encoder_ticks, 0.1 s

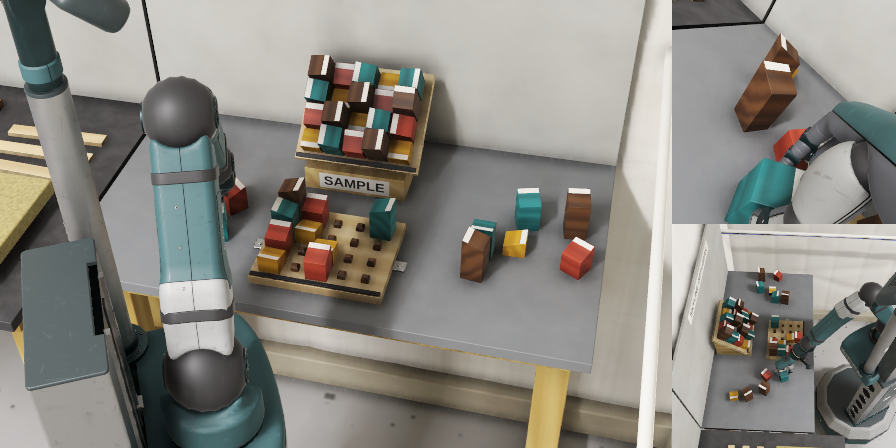R joints -79 24 120 -2 11, 135 523 59, -11 4 -99, 34 94 0, 23, tips 15 19 125, 15 72 125, 6 44 68. Torso joints 590. Base. Camera 52 -913 1270, 16 73 -66, 97 -25 -4
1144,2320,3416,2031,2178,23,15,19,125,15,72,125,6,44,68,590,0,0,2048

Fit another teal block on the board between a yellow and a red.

1152,2316,3441,1987,2311,9,15,23,123,16,67,125,6,44,69,590,0,0,2048
